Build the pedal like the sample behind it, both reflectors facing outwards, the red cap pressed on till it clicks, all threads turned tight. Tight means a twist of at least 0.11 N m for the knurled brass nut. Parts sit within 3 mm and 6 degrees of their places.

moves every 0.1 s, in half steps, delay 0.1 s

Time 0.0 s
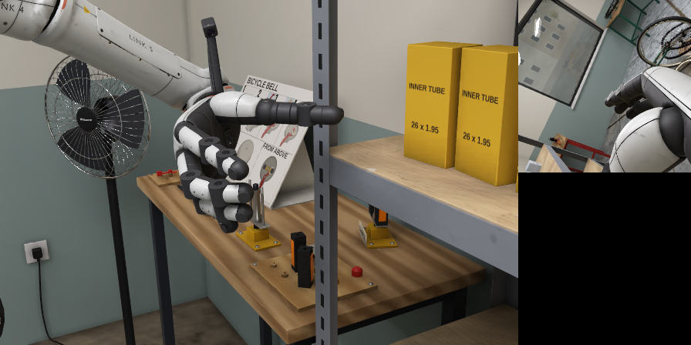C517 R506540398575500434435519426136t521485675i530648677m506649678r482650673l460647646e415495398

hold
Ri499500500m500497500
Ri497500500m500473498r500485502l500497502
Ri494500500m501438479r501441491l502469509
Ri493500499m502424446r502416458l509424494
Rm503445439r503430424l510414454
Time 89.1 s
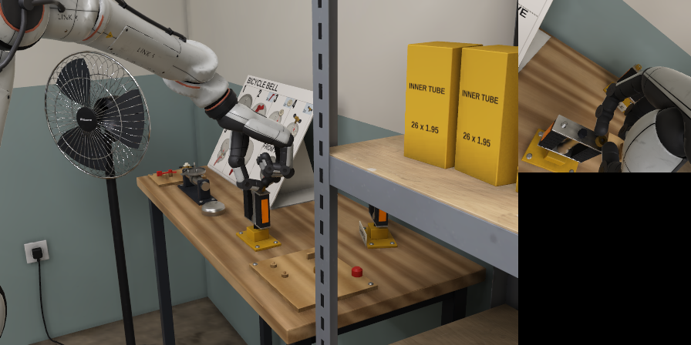C517 R500597525500600500595500531000t515553655i534577658m509564604r486558594l469557584e424502422

Rt508502498i495498498
Rt507502498i496497498
Rt506503499
Rt503499500i498501500
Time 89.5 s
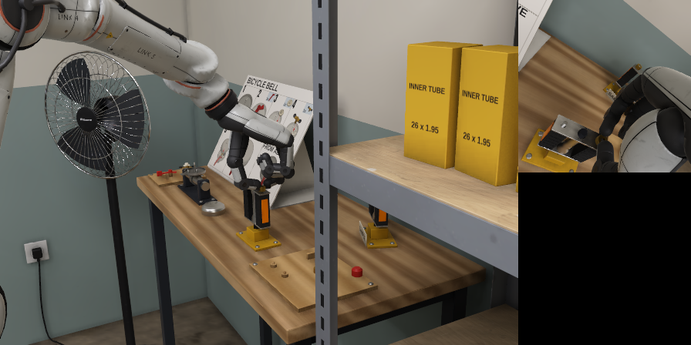C517 R500597525500600500595500531000t523551654i527579657m509564604r486558594l469557584e424502422

Rt502496500i499504500
Rt501494500i499505500
Rt498495500i502504500
Rt492499500i507501500
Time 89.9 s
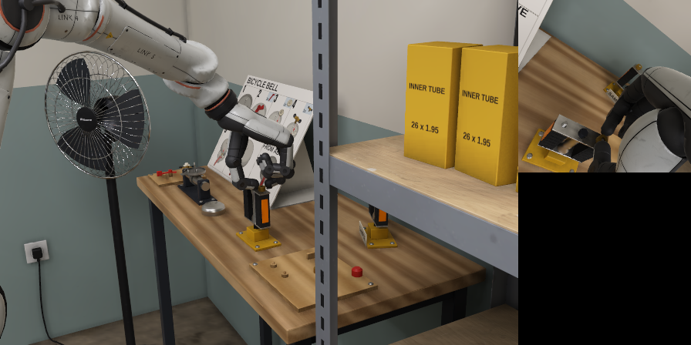C517 R500597525500600500595500531004t525547654i525583657m510564604r486558594l469557584e424502422

Rt487504500i511497500
Rt488506500i511494500
Rt493506500i506494499
Rt500506500i500494499
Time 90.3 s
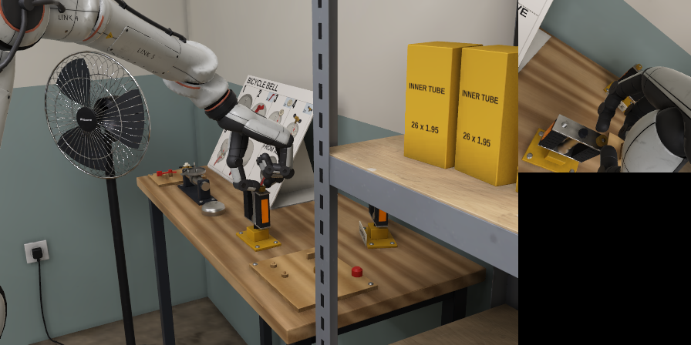C517 R500597525500600500595500531002t513549654i537581657m509564604r486558594l469557584e424502422

Rt504506500i496494499
Rt505506499i496494499
Rt504503499i497497499
Rt504502499i497498499
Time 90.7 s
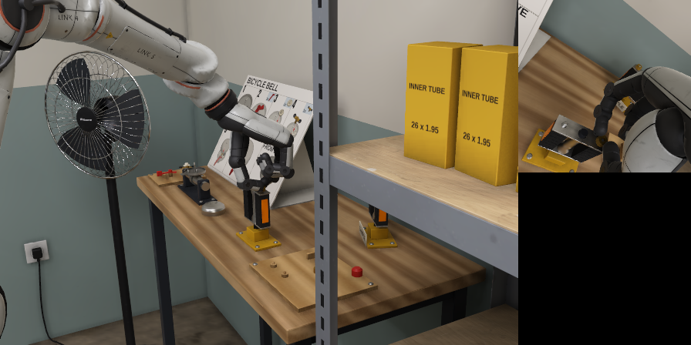C517 R500597525500600500595500531000t513555654i536575657m509564604r486558594l469557584e424502422

Rt505501499i496499499
Rt507501498i496499498
Rt508501498i495499498
Rt508501498i495498498
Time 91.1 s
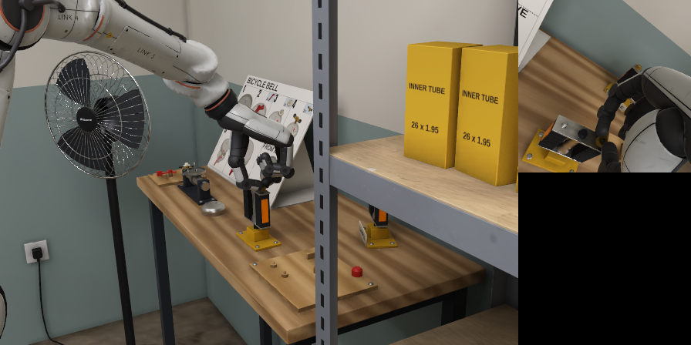C517 R500597525500600500595500531000t516553655i533578658m509564604r486558594l469557584e424502422

Rt507502498i495497498
Rt506503499i497497498
Rt505503499
Rt503497500i499503500
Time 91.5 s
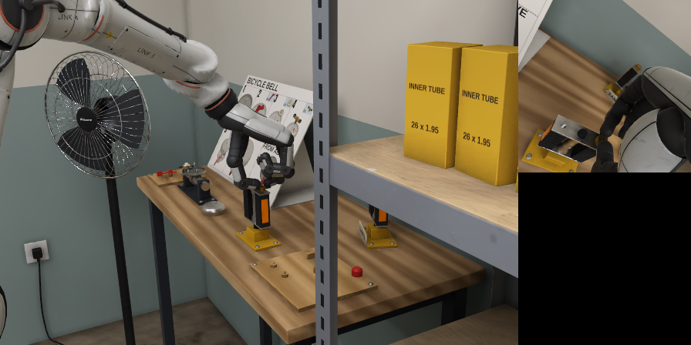C517 R500597525500600500595500531000t523550654i526579657m509564604r486558594l469557584e424502422

Rt502495500i499506500
Rt500495500i500505500
Rt494497500i505502500
Rt489502500i510498500
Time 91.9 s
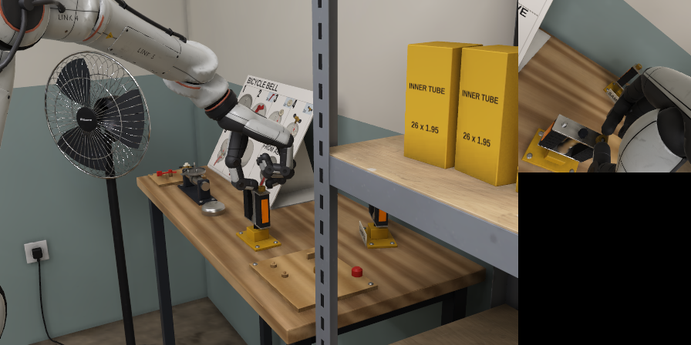C517 R500597525500600500595500531006t525546654i525584657m510564604r486558594l469557584e424502422

Rt487505500i512495500
Rt491507500i508494500
Rt497506500i502494500
Rt503506500i497494499
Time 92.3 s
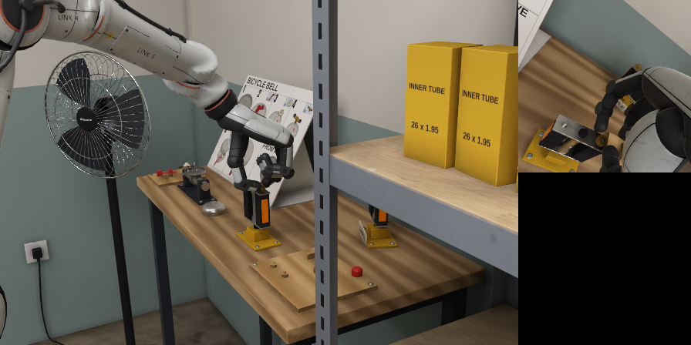C517 R500597525500600500595500531000t512550654i538580657m509564604r486558594l469557584e424502422

Rt505506499i496494498
Rt505504500i497496499
Rt504502499i497498499
Rt505501499i496498499
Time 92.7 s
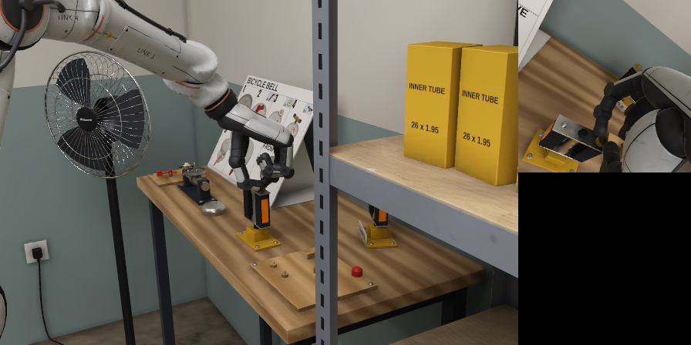C517 R500597525500600500595500531000t513555654i536575657m509564604r486558594l469557584e424502422

Rt506501498i495499498
Rt507501498i495499498
Rt508501498i495498498
Rt508502498i496497498
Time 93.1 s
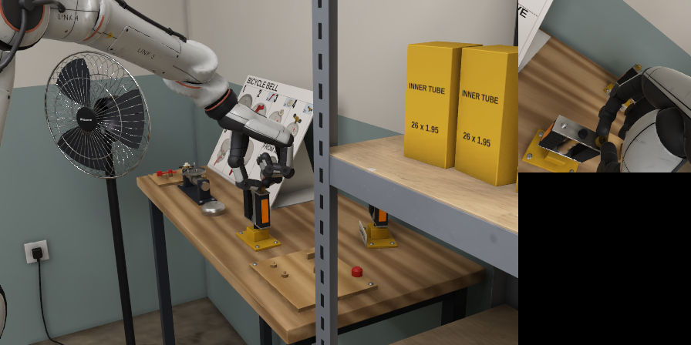C517 R500597525500600500595500531000t517552654i531578657m509564604r486558594l469557584e424502422

Rt507503498i497497498
hold
Rt503498500i499501500
Rt502495500i499504500
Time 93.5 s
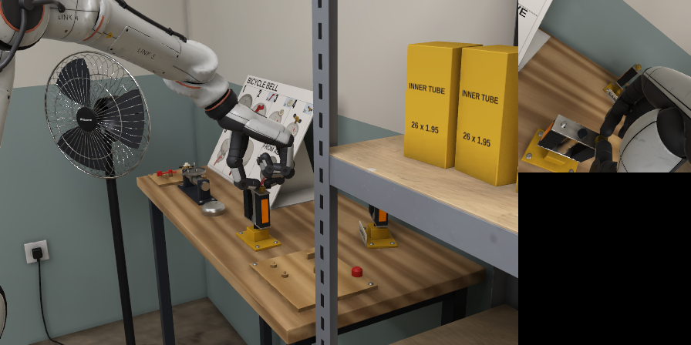C517 R500597525500600500595500531000t524551654i526579657m509564604r486558594l469557584e424502422

Ri499505500
Rt496496500i502504499
Rt490500500i508500500
Rt487504500i512496500
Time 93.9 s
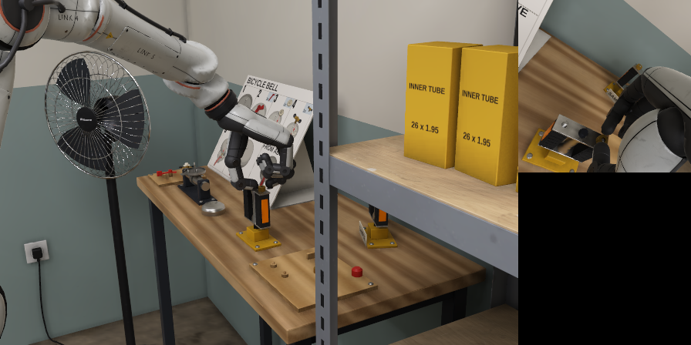C517 R500597525500600500595500531006t525546654i526584657m509564604r486558594l469557584e424502422

Rt488506500i510494500
Rt495506500i505494499
Rt501506500i499494499
Rt505506499i496494499
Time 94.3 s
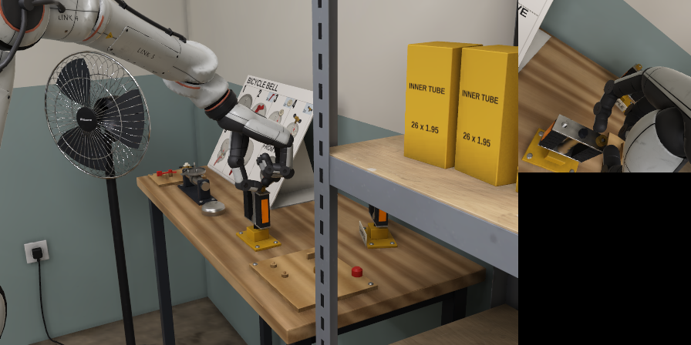C517 R500597525500600500595500531000t511551654i539579657m509564604r486558594l469557584e424502422

Rt505505499i496495499
Ri497498499
Rt505502499i497498499
Rt506501499i496498499
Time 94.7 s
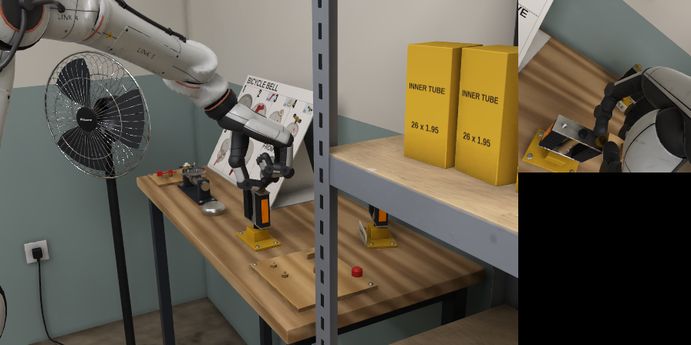C517 R500597525500600500595500531000t513555654i536576657m509564604r486558594l469557584e424502422

Rt507501498i495499498
Rt508501498i495499498
Rt508502498i495498498
Rt507502498i496497498
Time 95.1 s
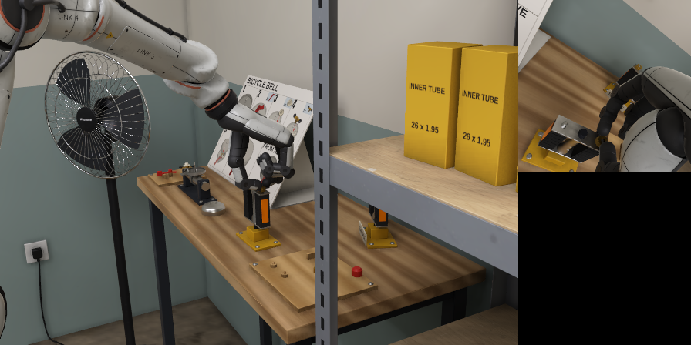C517 R500597525500600500595500531000t519552654i531579657m509564604r486558594l469557584e424502422

Rt506503499
Rt504503499
Rt503501499i500500499
Rt502497500i499504500
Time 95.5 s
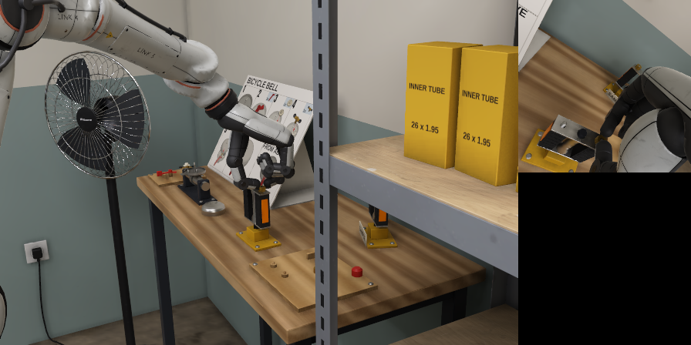C517 R500597525500600500595500531000t524550654i526579657m510564604r486558594l469557584e424502422

Rt502495500i499506500
hold
Rt499497500
hold
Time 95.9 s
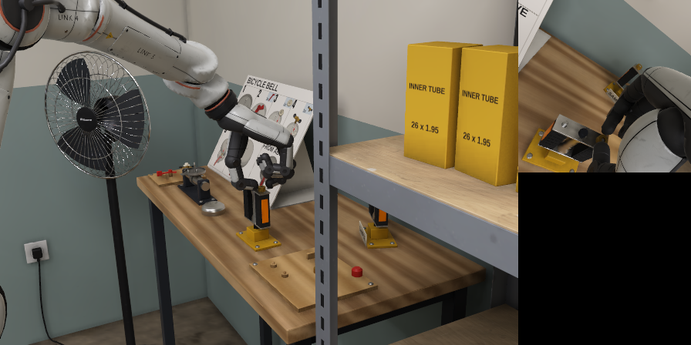C517 R500597525500600500595500531007t526546654i525585657m510564604r486558594l469557584e424502422

Rt498499500
Rt500501500
Rt500501501i500502500m499499501
Rm499498501r500499500l501499500
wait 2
R500500498
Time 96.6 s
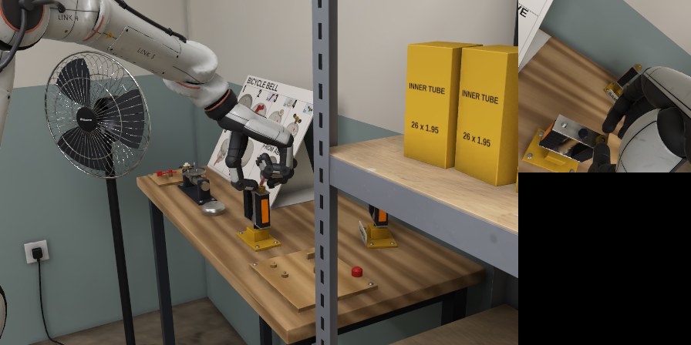C517 R500597525500600500595500531007t525546655i525587657m509562606r486557594l470556584e424502422

hold
R499500496500500502500
hold
hold
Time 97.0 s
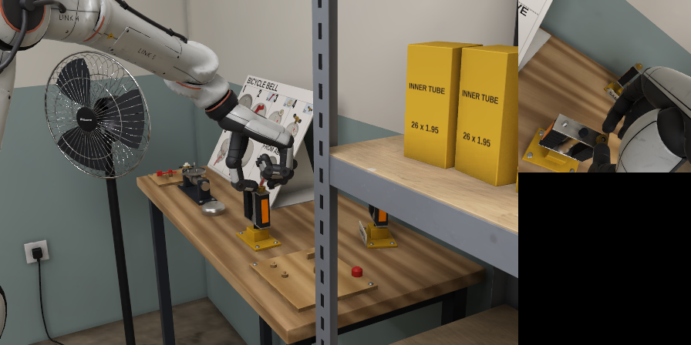C517 R500598525499600500595501531007t525546655i525587657m509562605r486557594l470556584e424502422

R500498498t500501500i500499500
Rt499505500i500495500
hold
Rt499504500i500495500
Rt500498500i500495500
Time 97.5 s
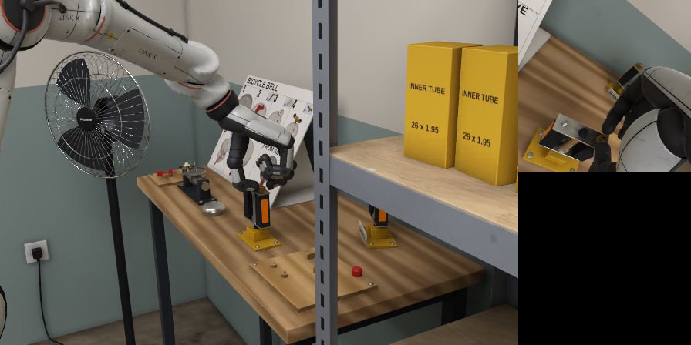C517 R500598525499600500595501531002t524549655i525583657m509562605r486557594l470556584e425502423

Ri501495500
Rt500501499i500499499
Rt501504498i501498497m500500497r500501497l500500498
Ri500498498m500500495r500500496l500500496
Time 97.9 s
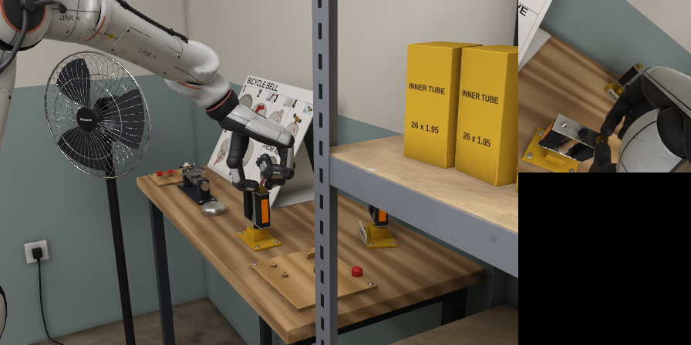C517 R500598525499600500595501531002t524548655i526580657m509561605r486557594l470556584e425502423

Rt500504499i500497499r500500496
Rm500500495r500500496l501501496
Rm500500496r500500496l501501497
Rm500500496r500501496l501501497
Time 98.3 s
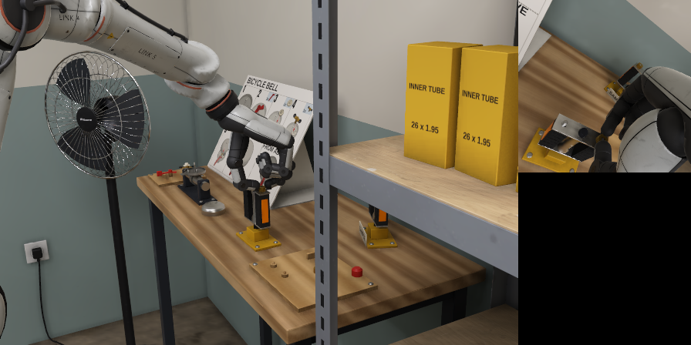C517 R500598525499600500595501531000t524550654i526580657m509562600r486557589l470556580e425502422

Rm500501497l500501497
hold
Rm500501498r499502498
hold
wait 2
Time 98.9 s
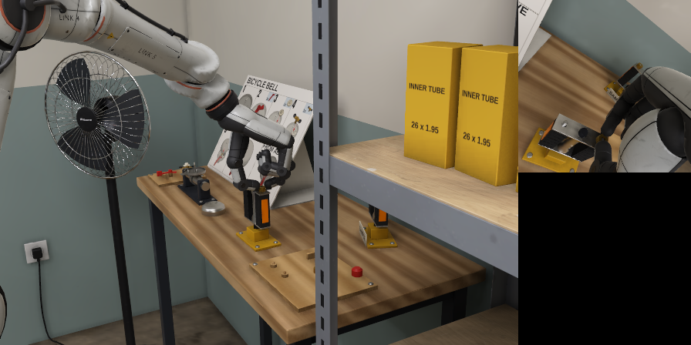C517 R500598525499600500595501531001t524550655i526580657m509563594r486559584l469558576e425502422

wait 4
Rt500502499i500498499m500500501r500500501l500500501
Rt500497500i500503500m500500503r500499503l500500502
Rt499495500i501505500m500500504r500499504l500499503
Rt495496500i504503500m500500504r500500504l501499503
Rt491500500i509500500m500500504r500500503l501499503
Rt488505500i511495500m500500503r500500503
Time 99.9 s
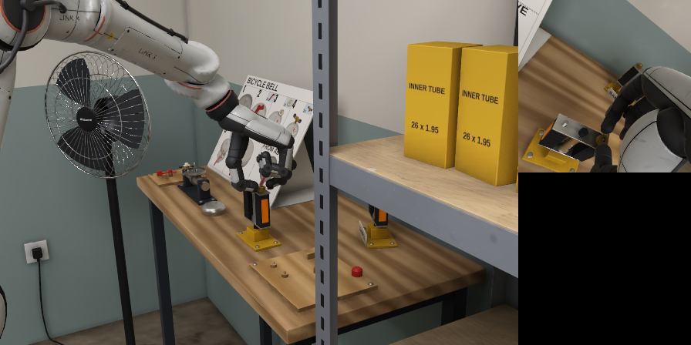C517 R500598525499600500595501531006t519546655i530584657m509563599r486558589l469557580e425502423

Rt490506500i509494500m500500503l501500502
Rt496506500i503494500r500500502
Rt502506499i498495499m500500502l500500501
Rt505507499i496494498l500500501
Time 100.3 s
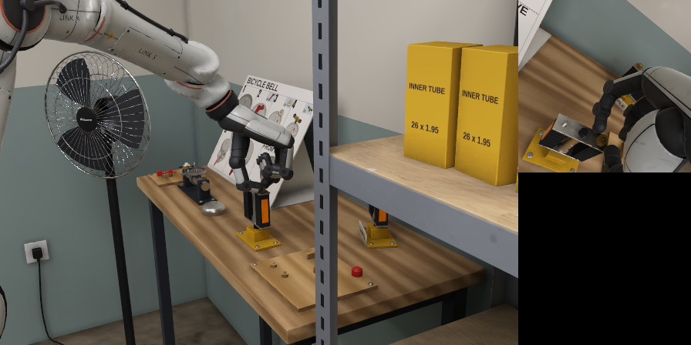C517 R500598525499600500595501531000t510552655i538578657m509563602r486558591l470556582e425502423

Rt505504500i496496499r500500501
Rt504502500
Rt505501499i497498498m500500501r500500501l501500501
Rt506500499i497498498
